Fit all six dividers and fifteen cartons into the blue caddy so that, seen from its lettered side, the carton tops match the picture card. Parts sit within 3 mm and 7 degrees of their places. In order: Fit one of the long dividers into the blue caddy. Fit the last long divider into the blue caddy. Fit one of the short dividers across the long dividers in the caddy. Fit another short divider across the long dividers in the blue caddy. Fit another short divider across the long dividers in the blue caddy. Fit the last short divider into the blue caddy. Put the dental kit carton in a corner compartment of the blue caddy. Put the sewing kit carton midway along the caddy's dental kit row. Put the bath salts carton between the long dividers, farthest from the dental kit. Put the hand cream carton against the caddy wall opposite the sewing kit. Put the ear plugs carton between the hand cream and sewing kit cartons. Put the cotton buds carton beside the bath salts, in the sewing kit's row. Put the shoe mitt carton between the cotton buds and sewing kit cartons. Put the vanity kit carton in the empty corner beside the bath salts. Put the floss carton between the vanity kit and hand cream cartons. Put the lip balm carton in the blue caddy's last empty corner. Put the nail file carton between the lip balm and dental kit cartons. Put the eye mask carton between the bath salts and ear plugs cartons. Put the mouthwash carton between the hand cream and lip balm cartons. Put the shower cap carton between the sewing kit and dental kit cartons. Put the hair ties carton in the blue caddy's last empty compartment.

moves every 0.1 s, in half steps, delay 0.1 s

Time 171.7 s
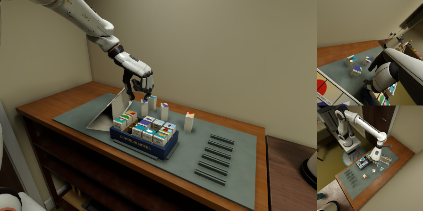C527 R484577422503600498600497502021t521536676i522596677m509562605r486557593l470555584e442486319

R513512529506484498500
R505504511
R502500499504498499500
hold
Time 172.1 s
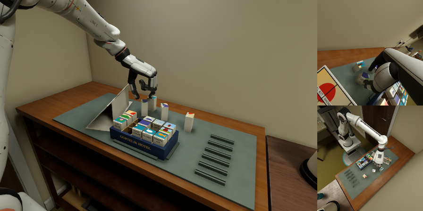C527 R488580431505600500599496516022t521536676i521597678m509561606r486557594l469555585e443487322

hold
R502506499
R502514499
R502522499
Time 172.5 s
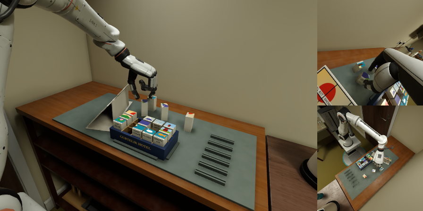C527 R488580431505600501599495516022t521536676i521597678m509561606r486557594l469555585e443487322

R501526498t500502500i500499500
R501520496i500500501
R501510496t500505499i500496499m500500497r500500498l501500498
Rt500504500i500497500m500501500r500500501l501500500
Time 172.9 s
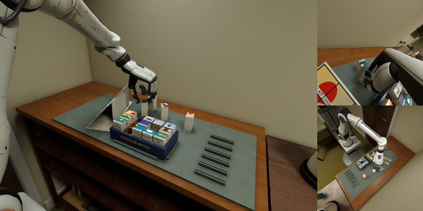C527 R488586431505600501599495516021t521537676i522597678m509561605r486557594l469555585e443488324

R499500498i500495500m500500501r500500501
Rt500502501i500498501r500500501l500500501
Rt500503500i500496500
Rt500504500i500495500
